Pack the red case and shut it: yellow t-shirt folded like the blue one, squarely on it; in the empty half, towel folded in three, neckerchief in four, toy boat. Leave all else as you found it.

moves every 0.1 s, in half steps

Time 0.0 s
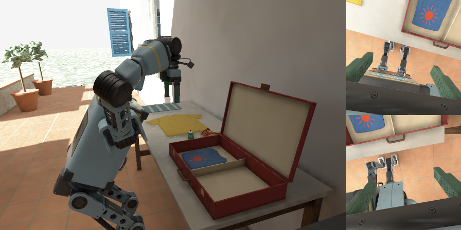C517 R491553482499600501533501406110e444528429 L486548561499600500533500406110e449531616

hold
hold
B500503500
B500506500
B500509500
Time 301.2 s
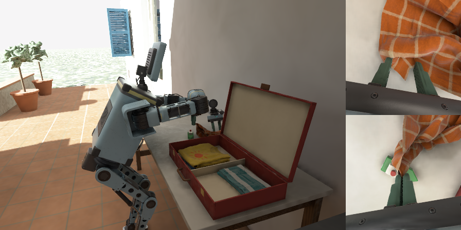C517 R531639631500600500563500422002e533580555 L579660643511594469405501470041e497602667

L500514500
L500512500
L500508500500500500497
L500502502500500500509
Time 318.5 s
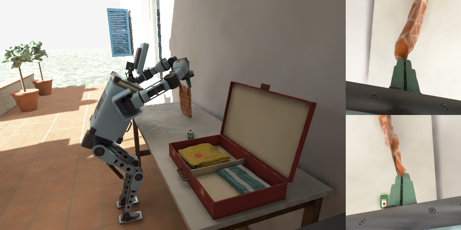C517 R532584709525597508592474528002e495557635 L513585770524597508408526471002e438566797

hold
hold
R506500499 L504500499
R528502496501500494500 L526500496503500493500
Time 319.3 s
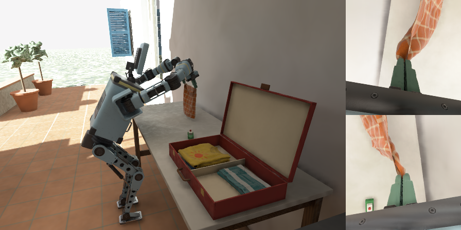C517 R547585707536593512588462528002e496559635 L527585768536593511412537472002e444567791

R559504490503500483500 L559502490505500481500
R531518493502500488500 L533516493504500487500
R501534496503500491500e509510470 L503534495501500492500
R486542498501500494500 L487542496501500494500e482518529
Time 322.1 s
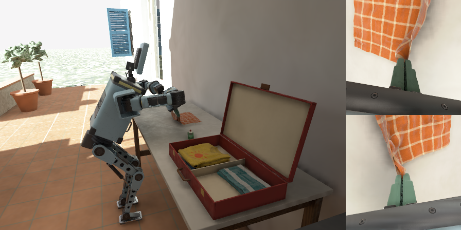C517 R506643692538592512588460528002e504582611 L487643752538592511412540472002e426594811

R457526487497500509500 L457526487497500509500e494502503
R457526487497500509500e500508500 L457524487499500508500e496502503
R457524487497500509500 L457522487499500506500
R455516487497500509500 L457518487497500509500
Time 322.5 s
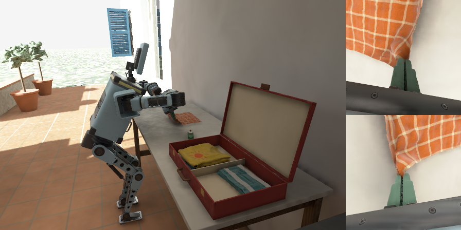C517 R497648689532594510590466528002e504584611 L478648749533594510410534472002e424596812

R455512487497500509500 L455514487497500509500
R455508487497500509500 L455508485497500509500
R458508489497500509500 L457508487497500509500
R474506492 L474504492497500507500
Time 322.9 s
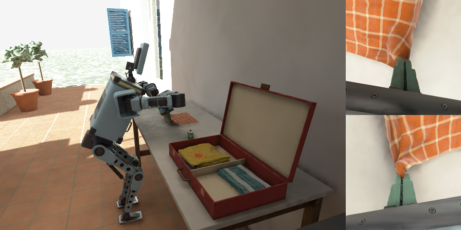C517 R488650686527596508592472529002e504586612 L469650746527596508409528471002e423597812

hold
L500500500
R500500500500500502500
hold
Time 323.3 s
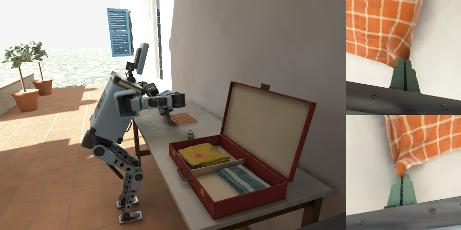C517 R488650686526596508592473529002e504587611 L468650746526596508408528471002e423597812

hold
R513490506 L513492506500500502500
R526482510498500502500 L526482512501500504500
R532478513499500504500 L531478513499500504500
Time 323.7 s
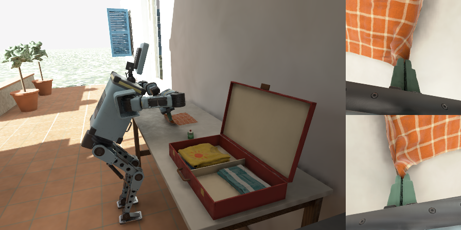C517 R491648687525597508592474529002e504586611 L472648748525597508408526471002e423596812

R531478513499500504500 L531478513499500504500
R529478514499500504500 L531478513499500504500
R529478514499500504500e499486506 L528478512499500504500
R530478511499500504500e499484504 L528478512499500504500e509482494
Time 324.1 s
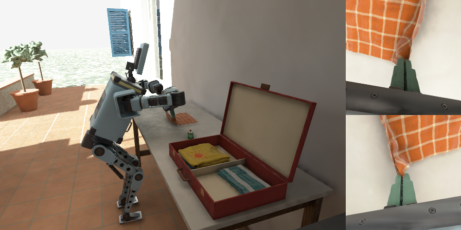C517 R497643690521597507593478529002e504583612 L478643751521597506407522471002e425594812

R530478511499498504500e499486504 L531478513499500504500
R531478513499498504500 L533478515499500504500
R533478515497500507500 L533478515499500506500
R535476517 L533474517499500506500
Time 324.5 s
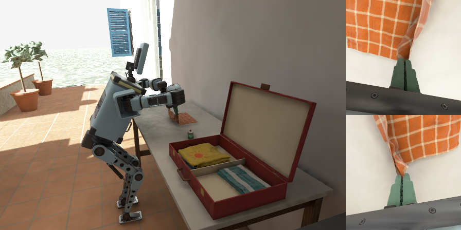C517 R504638693517598505594482530002e504581613 L485638754517598505406518471002e427591810

R535474515499500504500 L533474517499500504500
R533474515499500506500 L531476517499500504500
R531478515497500507500 L531478515499500506500
R529488514497500505500 L529486514499500506500
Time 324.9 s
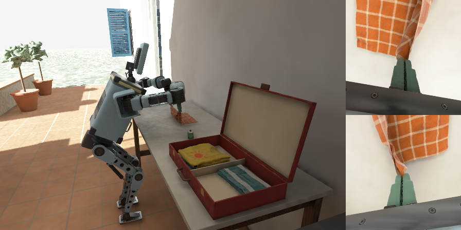C517 R511633697513599504594486530002e504580617 L492633757513599504405514470002e430589808

R526498512499500504500 L527498514499500504500
R524504510 L524504512499500504500
R524506510499500504500 L522506513499500504500
R524514510499500504500 L524514512499500504500
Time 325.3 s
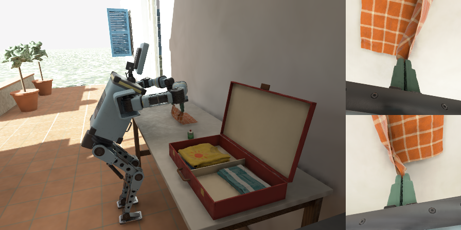C517 R516634699510599503595490530002e504581620 L497634760510599503405510470002e432589807

R526522512499500504500 L526522512499500504500
R528528510499500504500 L526528510499500504500
R526528510497500505500 L526528510499500504500
R526528510497500505500e500512522 L526526512499500504500
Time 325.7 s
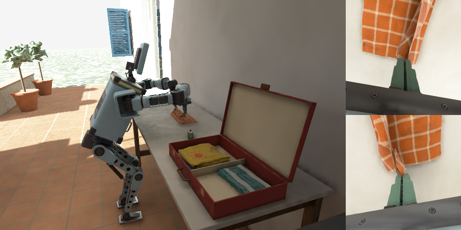C517 R522640702506600502595494530002e504584624 L503640762506600501405506470002e435592804

R526526510499500504500e499510520 L526526512501500504500e520504485
R526524510499500504500e499514520 L526528510501500506500
R526526508499500504500e500518522 L526526510499500504500
R526528510499500504500e498518527 L526526512499500504500
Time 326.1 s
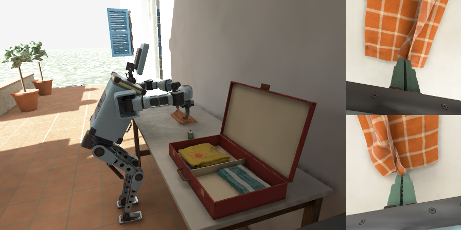C517 R527645704502600501595497530002e504587629 L508645764503600500405503470002e439594801

R528526510499500504500e496514527 L526526512499500504500
R526526510499500504500 L526528510499500506500
R526528510499500504500 L526528510
R526526510499500504500 L526526512499500504500
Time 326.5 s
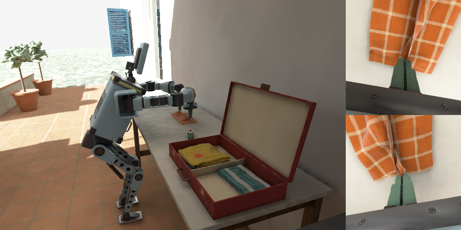C517 R533651706499600500595501530002e503591635 L514651767499600500405499470002e443596797

R528526510499500504500 L526526512499500504500
R526526510497500505500 L526526510499500504500
R524524508497500505500 L524524510499500504500
R515516506 L515514508
